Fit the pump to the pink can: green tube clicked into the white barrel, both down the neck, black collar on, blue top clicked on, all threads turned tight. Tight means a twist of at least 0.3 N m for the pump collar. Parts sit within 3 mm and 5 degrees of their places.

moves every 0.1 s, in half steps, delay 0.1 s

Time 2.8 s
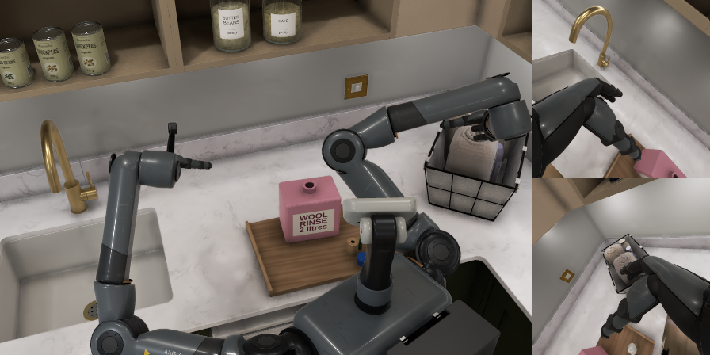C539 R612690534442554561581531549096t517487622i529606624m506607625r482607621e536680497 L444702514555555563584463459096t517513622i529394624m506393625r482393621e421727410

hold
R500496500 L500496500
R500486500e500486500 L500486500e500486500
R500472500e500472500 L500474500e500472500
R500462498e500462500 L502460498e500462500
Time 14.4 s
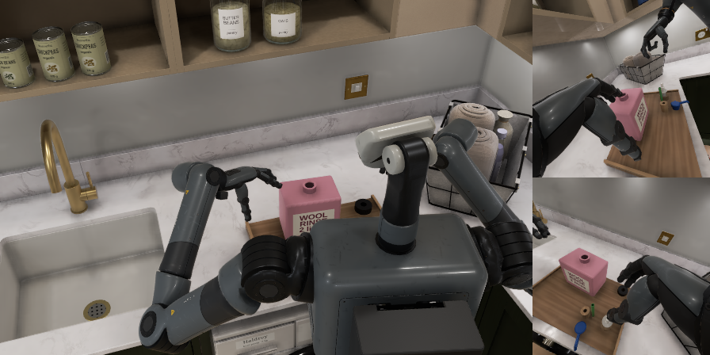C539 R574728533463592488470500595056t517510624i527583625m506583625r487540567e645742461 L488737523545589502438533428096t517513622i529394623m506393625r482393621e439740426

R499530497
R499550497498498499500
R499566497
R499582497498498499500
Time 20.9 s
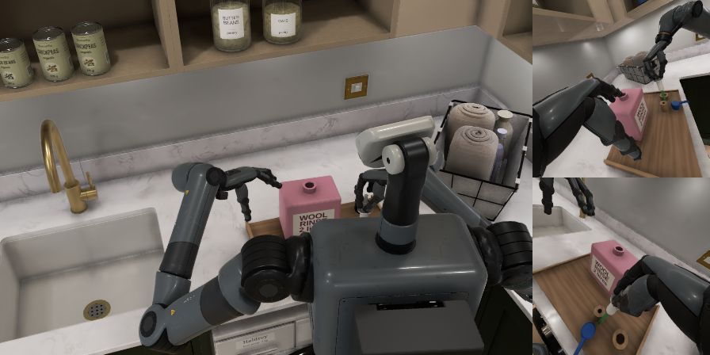C539 R556747529473595487439494579004t519535622i524551623m506560624r486543556e642746459 L488737523545589502438533428096t517513622i529394623m506393625r482393621e439740426

R501428498t500512496i500496498m500488495
R500444500t500511497i500497499m500489496
R499462502t500509498i500498499m500490496
R500480500t500509498
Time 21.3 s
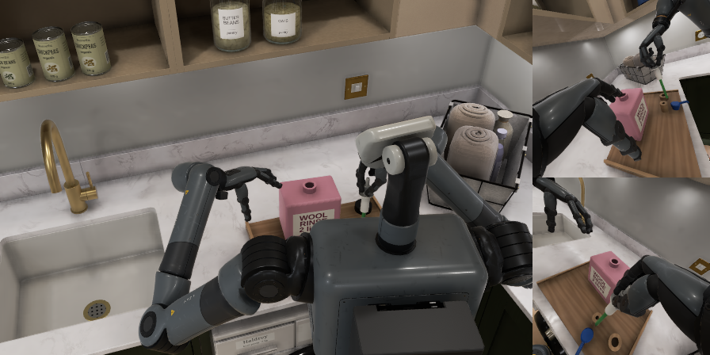C539 R556733529473595487439494579005t518534623i524552623m506560625r486543556e641741467 L488737523545589502438533428096t517513622i529394623m506393625r482393621e439740426

Rt500508498i500499500
Rm500491496
Rt500507498
Ri500500499
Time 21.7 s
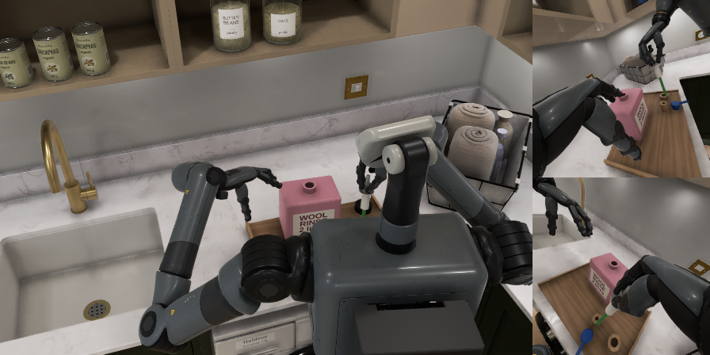C539 R556732529473595486439494579006t518533623i524552624m506560625r486543556e640740468 L488737523545589502438533428096t517513622i529394623m506393625r482393621e439740426

Rt500506498m500492496
R494490504
R487474508502502501500t500507498m500491496
R474452515504504499500t501510497i500498500m500491496
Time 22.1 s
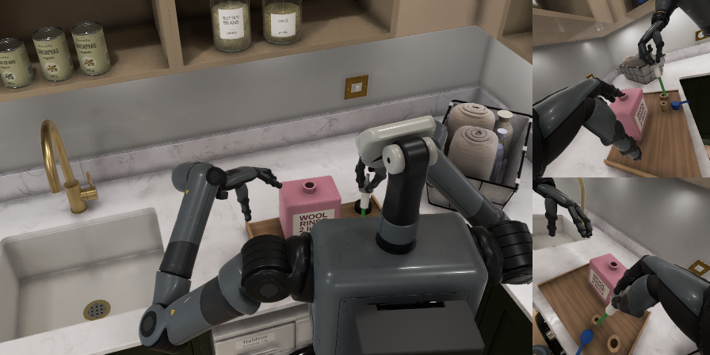C539 R555730530473595487439494579007t518533623i524553623m506559625r486543556e640740469 L488737523545589502438533428096t517513622i529394623m506393625r482393621e439740426

R463432522505506497500t501512496i500497499m500490495
R456416526508510496500
R451410528509512497500t500512496i500497499m500489495
R445414533509514497500
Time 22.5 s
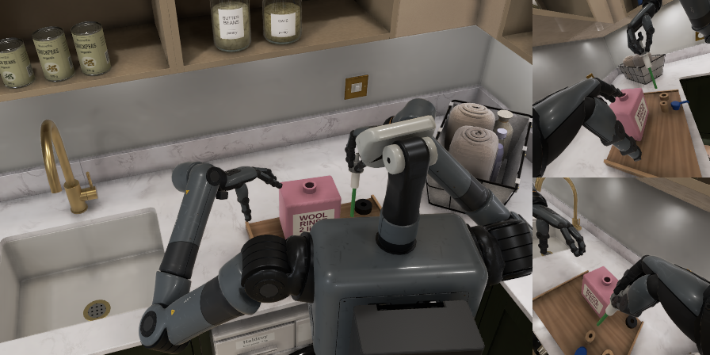C539 R547715535474596493444491582006t519533623i524552623m506559625r486543556e634733481 L488737523545589502438533428096t517513622i529394623m506393625r482393621e439740426

R438426535510514495500t500513496i500497499
R430448540510514495500
R424470545509512497500t501515495i500496498m500487494
R424490547509508499500t501517494i500495498m500486493
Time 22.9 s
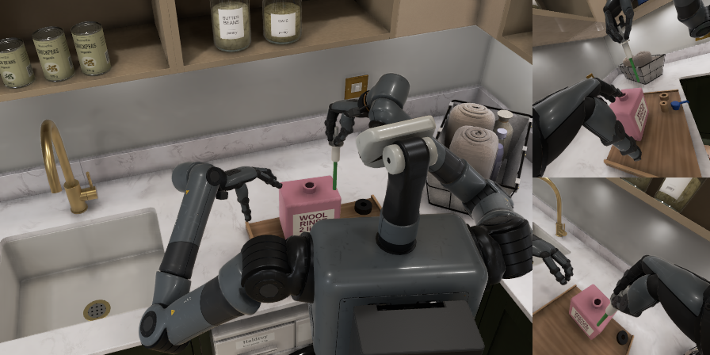C539 R534701543478597502452487587006t519533623i524552623m506559625r486543556e622719495 L488737523545589502438533428096t517513622i529394623m506393625r482393621e439740426

R427504544507508498500
R448516531
R474526517
R494524506t501516495
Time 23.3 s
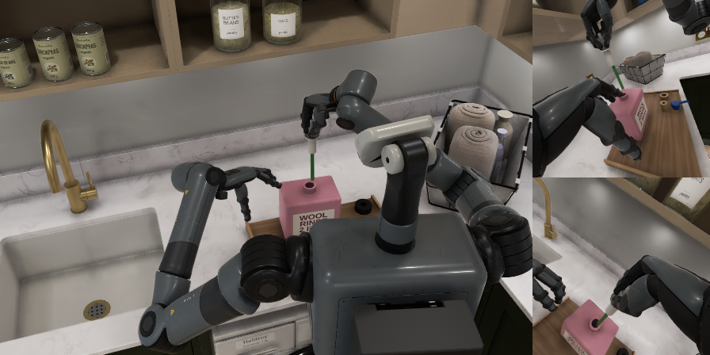C539 R520702551480598506455485588005t519534623i524552623m506559624r486543556e611713500 L487737523545589502438533428096t517513622i529394623m506393625r482393621e439740426

R500512500502500501500t500510497i500499500m500489495
hold
Rt500510497
Rt500509497m500490495
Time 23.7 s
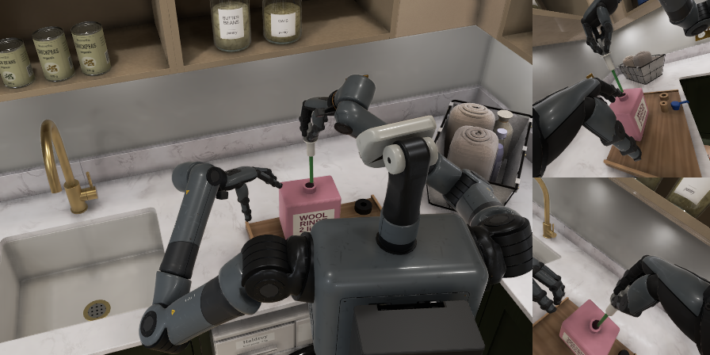C539 R520705552479598507456484588006t519533623i524552624m506559625r486543556e610715499 L488737523545589502438533428096t517513622i529394623m506393625r482393621e439740426

R502504501499500502500t499509498
R507512504498500506500
R509522505498500508500
R505536504
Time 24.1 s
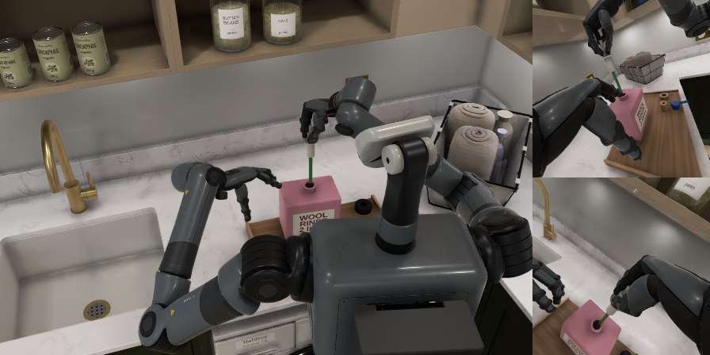C539 R520707552477597506456484588006t519532623i524552623m506558624r486543556e611716498 L488737523545589502438533428096t517513622i529394623m506393625r482393621e439740426

R502550501
R500558500
R500558500t500509497i500501500m500491496
R500558500
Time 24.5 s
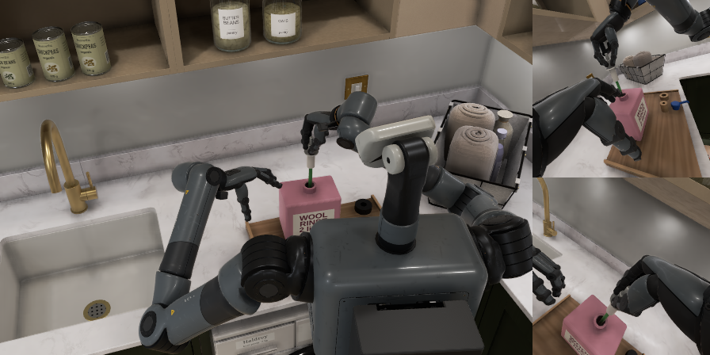C539 R521717553476597506456484588006t519532624i524552623m506558624r486543556e614722495 L488737523545589502438533428096t517513622i529394623m506393625r482393621e439740426

R501552498t500508497m500492496
R501542498t499509498i500499500m500491496
R500526500t499510497i500498499m500490495
R500512500t500511497i500497499
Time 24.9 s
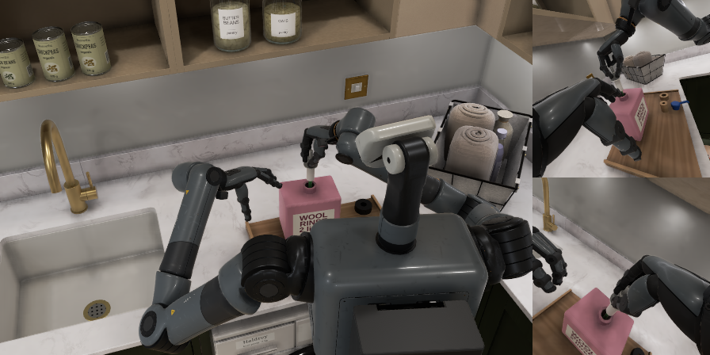C539 R521728552476597506456484588007t519532623i524553624m506558624r486543556e616727492 L488737523545589502438533428096t517513622i529394623m506393625r482393621e439740426

Ri500498499
Ri500499500
hold
R500502500498500499500
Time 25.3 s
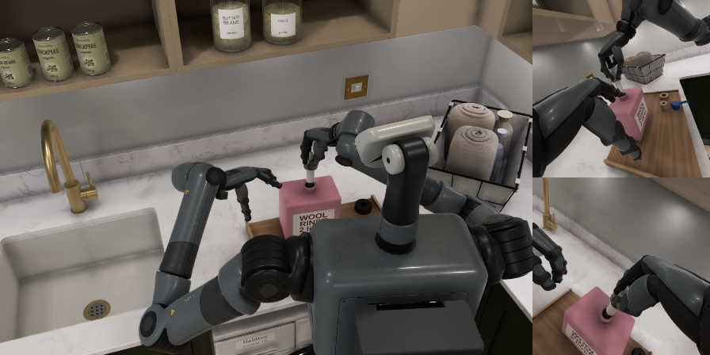C539 R521728552476597506456484588006t519533623i524553624m506558624r486543556e616728491 L488737523545589502438533428096t517513622i529394623m506393625r482393621e439740426

R498510499494500500500t499510497
R498516499493500502500m500491496
R498518499496500501500
R500518500t499509498
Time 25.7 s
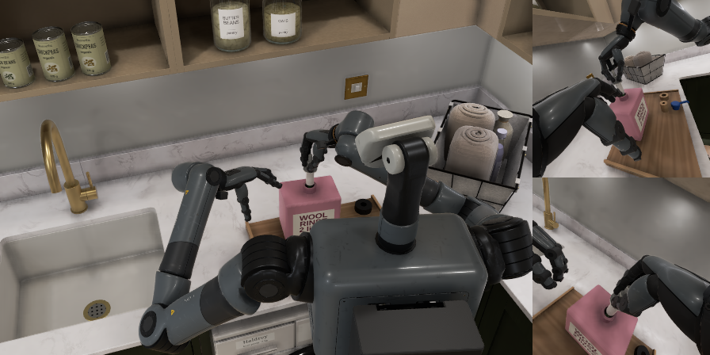C539 R520731552475597502456487589006t519533623i524553624m506558624r486543556e615729491 L488737523545589502438533428096t517513622i529394623m506393625r482393621e439740426

R500520500i500499500
R502524501
R500532500
R500538500t499508498i500500499m500492497
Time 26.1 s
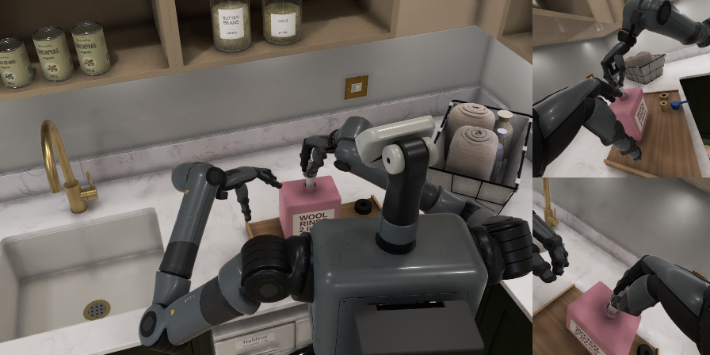C539 R520736552475597502456487589007t519532624i524552624m506558624r486543556e616730490 L488737523545589502438533428096t517513622i529394623m506393625r482393621e439740426

R501540498t499507498
R501532498i500501500m500493497
R501522498
R500514500m500492496
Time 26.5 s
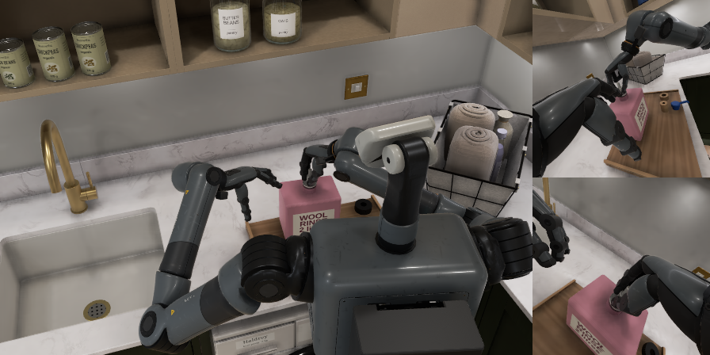C539 R520743552476597502456487589007t519532624i524553624m506559625r486543556e616734487 L488737523545589502438533428096t517513622i529394623m506393625r482393621e439740426

R500506500i500499500
Rt499508498
R500504500t499510497i500498499m500491496
Rt500511497i500497499
Rt500507498i500499499m500494497
R500502500t500501500i500500501m500499500
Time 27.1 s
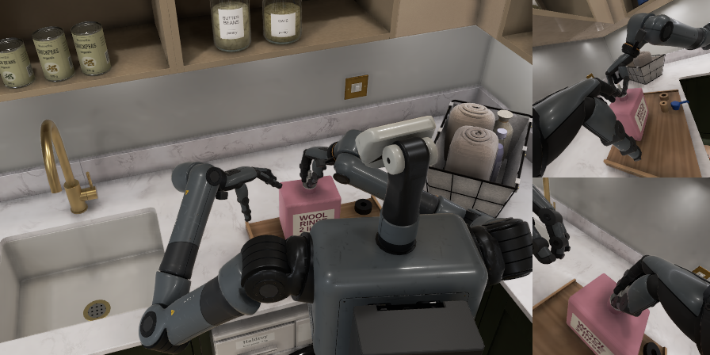C539 R520744552475597502456487589007t519533624i524553624m506558624r486543556e617734487 L488737523545589502438533428096t517513622i529394623m506393625r482393621e439740426

Rt500499500i500501500m500501500
Rt500498500i500502500m500502500
R506502502t499497500i500503500m500502500
R518500510t499497500i500504500m500502500
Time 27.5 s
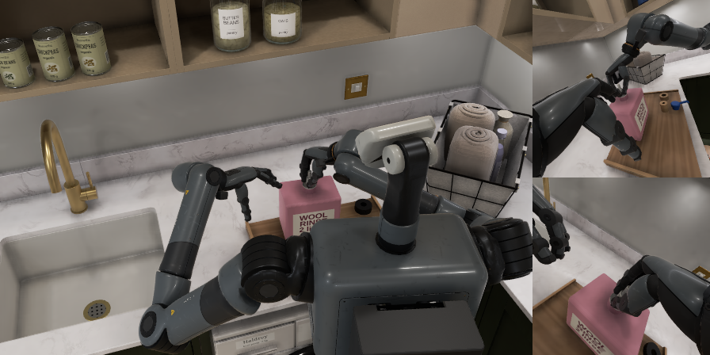C539 R520744552475597502456487589009t519531624i524554624m506560625r486543556e616734487 L488737523545589502438533428096t517513622i529394623m506393625r482393621e439740426

R538498519t499491500i501511501m500507500r500499503
R560498530501500498500t498485500i502516500m500512500r500499505
R578504538499498496500t497480499i502524499m500516500r500500506
R588512539498496493500t498482500i502521500m500518500r500499506
